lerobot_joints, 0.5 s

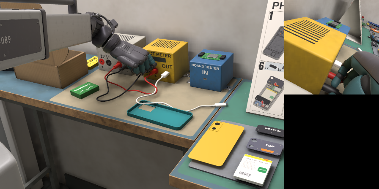R joints -21 75 275 -48 -79 128, 814 127 27, 34 -10 -94, 0 -99 11, 0, tips 14 36 104, 19 59 103, 7 32 70, -8 29 64, -17 31 57. Torso joints 715. Base. Camera -91 -433 505, 75 48 -46, 50 -86 -8
{"j1.pos": -20.6, "j2.pos": 74.8, "j3.pos": 275.0, "j4.pos": -48.3, "j5.pos": -78.8, "j6.pos": 127.6, "grip.pos": 0, "thumb_x.pos": 14.4, "thumb_y.pos": 35.6, "thumb_z.pos": 104.2, "index_x.pos": 19.0, "index_y.pos": 58.9, "index_z.pos": 103.3, "middle_x.pos": 6.7, "middle_y.pos": 32.4, "middle_z.pos": 70.1, "ring_x.pos": -7.7, "ring_y.pos": 29.0, "ring_z.pos": 64.4, "little_x.pos": -17.1, "little_y.pos": 30.9, "little_z.pos": 56.6, "t1.pos": 715.0, "forward.pos": 0.0, "left.pos": 0.0, "turn_left.pos": 0.0}

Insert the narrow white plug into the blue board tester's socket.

{"j1.pos": -20.5, "j2.pos": 75.2, "j3.pos": 271.8, "j4.pos": -48.1, "j5.pos": -79.1, "j6.pos": 127.2, "grip.pos": 5, "thumb_x.pos": 16.9, "thumb_y.pos": 30.1, "thumb_z.pos": 104.3, "index_x.pos": 18.3, "index_y.pos": 65.2, "index_z.pos": 104.8, "middle_x.pos": 6.7, "middle_y.pos": 34.9, "middle_z.pos": 82.7, "ring_x.pos": -8.7, "ring_y.pos": 29.8, "ring_z.pos": 74.0, "little_x.pos": -17.4, "little_y.pos": 30.7, "little_z.pos": 65.0, "t1.pos": 715.0, "forward.pos": 0.0, "left.pos": 0.0, "turn_left.pos": 0.0}
